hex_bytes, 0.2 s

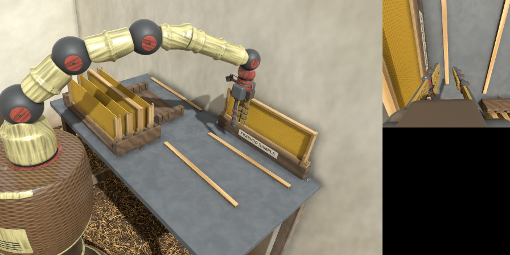R 257 737 1121, 0 100 0, -73 0 -69, 35. Base. Camera 895, 5 58 82, 100 -8 0

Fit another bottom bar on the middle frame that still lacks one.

8AA8008AC800800800BBD800800800
